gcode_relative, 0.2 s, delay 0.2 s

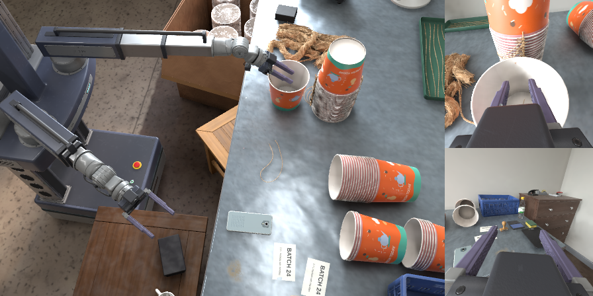R 622 -475 1015, 88 -47 -10, -47 -88 0, 80. L 949 227 904, 82 0 -57, 0 -100 0, 36. Camera 950 -836 2199, -14 47 -87, 98 18 -6

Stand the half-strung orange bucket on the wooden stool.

T2 G91 G1 X2.0 Y18.4 Z16.7 A-5.3 B-4.4 C0.9 S36.0
